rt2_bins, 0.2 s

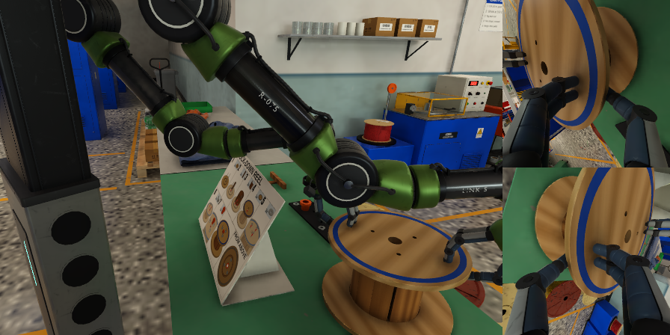R 456 -607 975, -8 65 -76, -8 75 65, 28, tips 0 -27 145, 12 18 146, -12 18 146. L 430 -359 974, 8 -64 -76, -9 76 -65, 30, tips 0 28 145, 12 -19 146, -12 -19 146. Base. Camera -227 -684 1385, 66 66 -36, 71 -70 1

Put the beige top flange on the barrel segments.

0 129 128 124 128 126 129 227 128 128 128 128 128 128 128 128 128 128 128 124 128 128 129 225 128 128 128 128 128 128 128 128 128 128 128 128
